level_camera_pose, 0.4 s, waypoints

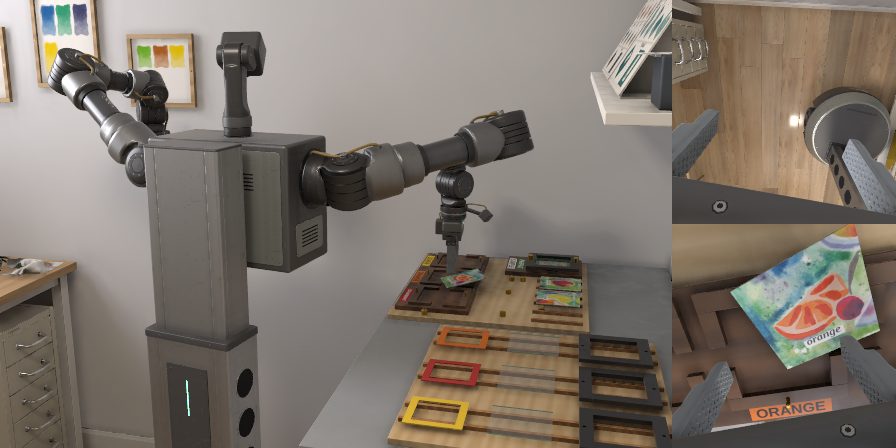R 293 580 1960, 0 100 0, -22 0 -98, 95. L -528 419 2260, 0 100 0, 89 0 -45, 110. Base. Camera 650, 0 23 97, 100 1 0
R573645740500600500478500402095 L368605815500600500589500455110 B500500500

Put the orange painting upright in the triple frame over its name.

R575642736511599497491498400110
